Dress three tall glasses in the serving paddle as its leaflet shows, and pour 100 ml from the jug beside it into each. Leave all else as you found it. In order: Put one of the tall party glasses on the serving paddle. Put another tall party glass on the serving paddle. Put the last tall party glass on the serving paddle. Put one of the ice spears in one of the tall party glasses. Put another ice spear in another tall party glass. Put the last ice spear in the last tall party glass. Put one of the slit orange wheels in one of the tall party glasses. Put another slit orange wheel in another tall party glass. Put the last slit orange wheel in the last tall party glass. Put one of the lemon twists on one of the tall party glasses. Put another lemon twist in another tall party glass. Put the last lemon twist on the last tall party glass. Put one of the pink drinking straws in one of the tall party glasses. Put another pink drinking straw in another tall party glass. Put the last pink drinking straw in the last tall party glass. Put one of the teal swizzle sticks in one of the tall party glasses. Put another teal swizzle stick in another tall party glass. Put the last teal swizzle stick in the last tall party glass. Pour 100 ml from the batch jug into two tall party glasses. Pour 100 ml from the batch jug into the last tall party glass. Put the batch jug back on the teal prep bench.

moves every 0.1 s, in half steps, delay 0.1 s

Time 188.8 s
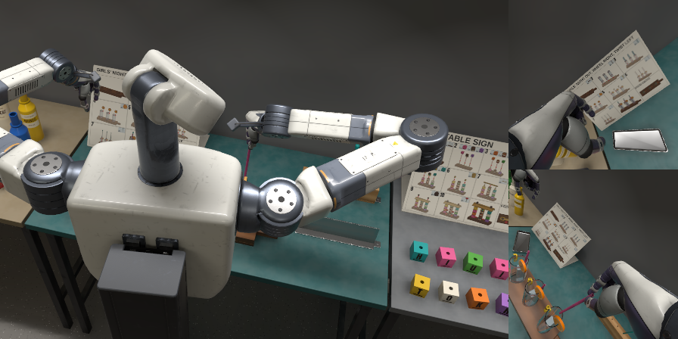C545 R511724502490599511478487597000t515536624i516554626m506544566r490542558l478541553e599666444 L388741555500600500477500403027t515482624i515424626m507456574r490460566l479461559e340683461

hold
R498504499500500504500
R498512499501500509500
R500522500502500507500
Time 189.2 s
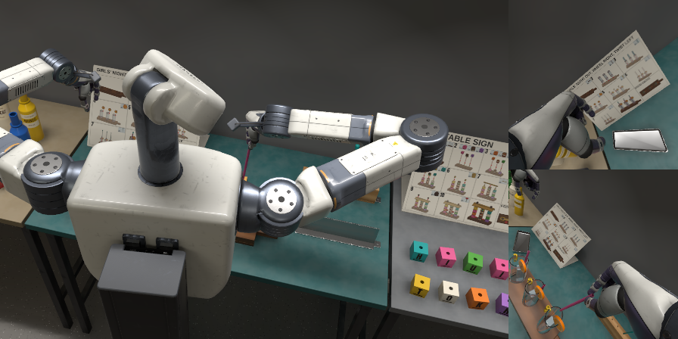C545 R511724502490599511478487597000t516536624i516553626m506544567r490542560l478541554e599666444 L388741555500600500477500403027t515482624i515424626m507456574r490460566l479461559e340683461

R502532501
R503538503
R502544505
R502550505
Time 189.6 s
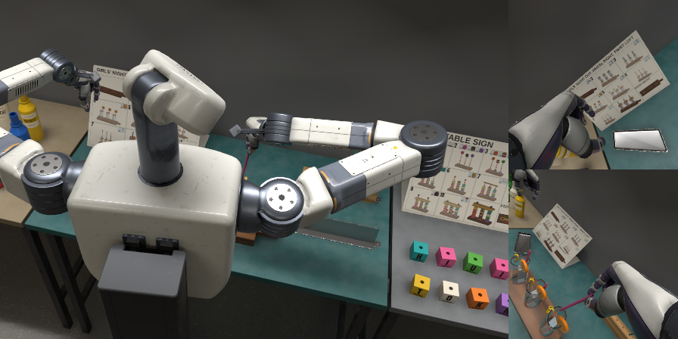C545 R511730502486598512479485597000t516536624i516553626m506544567r490542560l478541554e600670444 L388741555500600500477500403027t515482624i515424626m507456574r490460566l479461559e340683461

R501558503
R501566503t501505498e497532514
R500576500e493532519
R500580500
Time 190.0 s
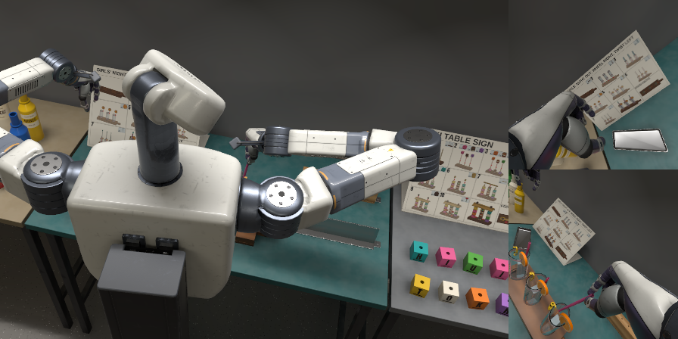C545 R512742503486598512479485597000t516536624i516553626m506544567r490542560l478541554e600676446 L388741555500600500477500403027t515482624i515424626m507456574r490460566l479461559e340683461

R500580500
R500570500i501494499
R500558500
R500542500t501505499m500500499r500500499
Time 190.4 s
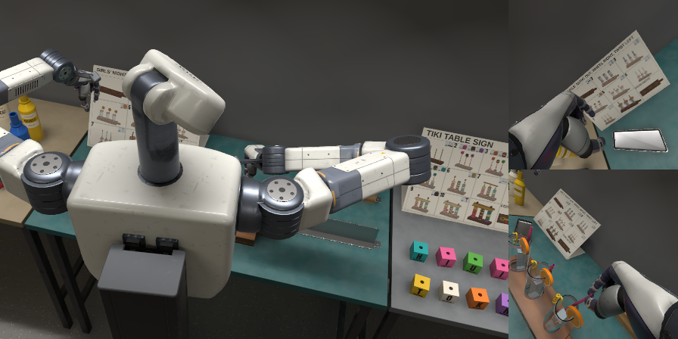C545 R512757503486598512479485597000t516536624i516554626m506544567r490542560l478541554e598684450 L388741555500600500477500403027t515482624i515424626m507456574r490460566l479461559e340682461

R500530500t501506499i501494498e495514507
R500514500e499504504
Re499500502
Rl500500499
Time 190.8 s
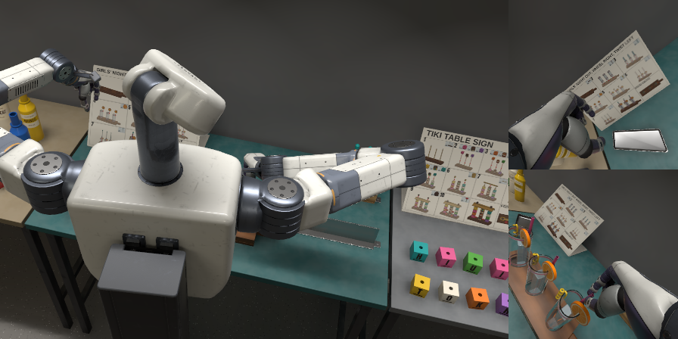C545 R511764503486598512479485597000t516536624i517553626m506544567r490542559l478541554e597688451 L388741555500600500477500403027t515482624i515424626m507456574r490460566l479461559e340682461

hold
hold
Rt500504498i500495498
Rt500501500i500498500
Rt500499500i500501500
